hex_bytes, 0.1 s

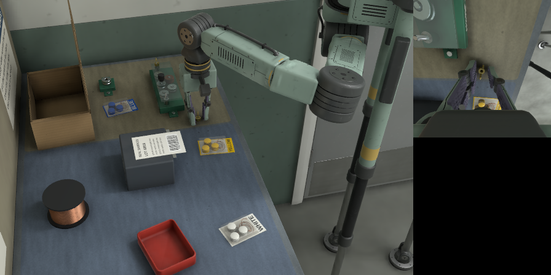R -22 875 1102, 0 100 -1, 97 0 25, 24. Base. Camera 895, 0 66 76, 100 0 0

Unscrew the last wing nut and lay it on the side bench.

81B7F97257FB80084ACD5800800800
